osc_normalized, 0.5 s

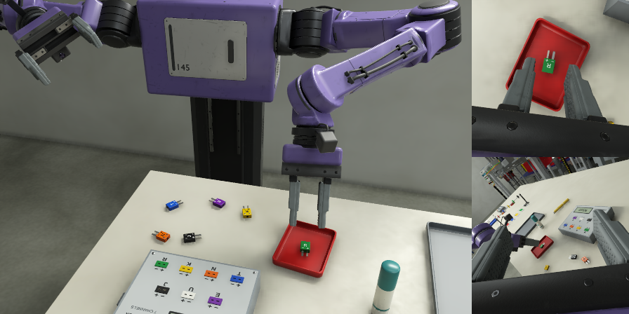R 505 -138 1143, 66 74 -12, 65 -64 -40, 94. L 570 275 909, 50 3 -86, 6 -100 0, 36. Camera 1158 268 1410, -82 -16 -55, -18 98 -1

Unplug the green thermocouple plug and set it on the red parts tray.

[0.000, 0.000, 0.000, 0.000, 0.000, 0.000, -1.00, -0.206, -0.013, 0.340, 0.000, 0.000, 0.000, 0.24]
